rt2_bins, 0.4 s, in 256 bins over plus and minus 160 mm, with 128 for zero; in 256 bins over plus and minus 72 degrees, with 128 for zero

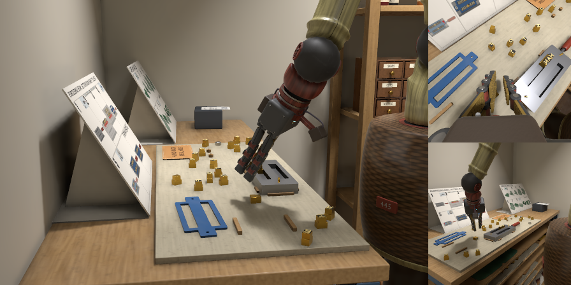R 547 -77 923, 15 -53 -83, -91 -40 9, 16. Base. Camera 1088 714 1197, -48 -85 -22, -87 50 -1

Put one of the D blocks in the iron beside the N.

0 129 136 129 154 141 161 195 128 128 128
